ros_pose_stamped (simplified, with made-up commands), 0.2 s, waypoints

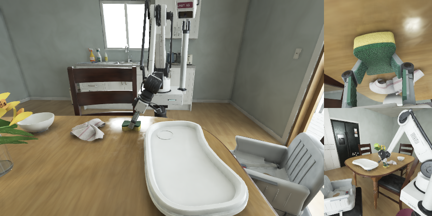R 620 -149 786, 0 -47 -89, 100 0 0, 42. Camera 1332 12 1163, -93 0 -37, 0 100 2
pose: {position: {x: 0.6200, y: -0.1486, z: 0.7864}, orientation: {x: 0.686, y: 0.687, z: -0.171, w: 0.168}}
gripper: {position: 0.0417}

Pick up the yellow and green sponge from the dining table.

pose: {position: {x: 0.6194, y: -0.1493, z: 0.8074}, orientation: {x: 0.685, y: 0.688, z: -0.170, w: 0.168}}
gripper: {position: 0.0389}
